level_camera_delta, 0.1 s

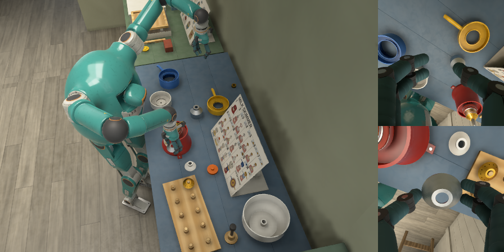R -132 1294 920, 0 100 -1, 63 -1 -78, 53, tips 0 -36 146, 12 35 147, -12 35 147. L 25 1146 1424, 0 100 1, 67 0 -74, 33, tips 0 26 145, 12 -25 146, -12 -24 146. Base. Camera 1470, -3 78 63, 100 4 0

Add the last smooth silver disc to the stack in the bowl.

R501468551501505500497t500501500i500499500m500499500 L500500500500500500501t500500500i500500500m500500500
